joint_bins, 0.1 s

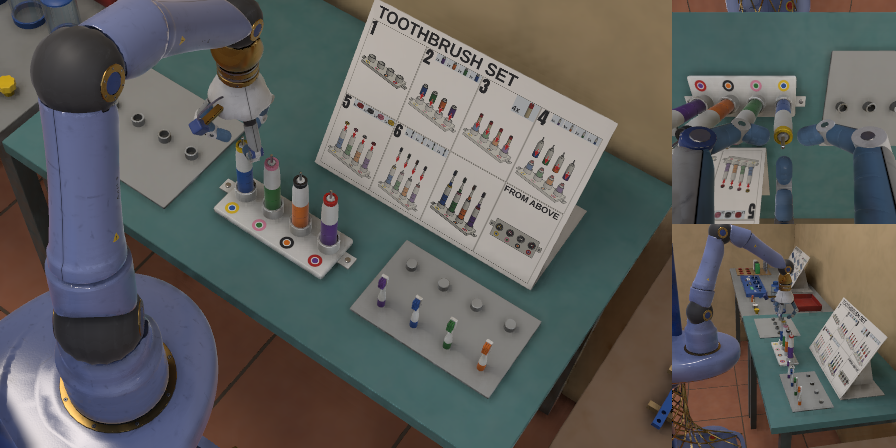R joints -39 15 -30 112 9 55 -55, 447 88 999, -1 0 -100, 50 86 0, 33, tips 0 -25 133, 21 12 133, -21 12 133. Torso joints 529. Base. Camera -285 -560 2186, 48 31 -82, 58 -81 4

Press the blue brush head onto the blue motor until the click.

131 125 127 128 126 131 125 50 128 129 128 126 127 127 129 127 127 128 128 128 128
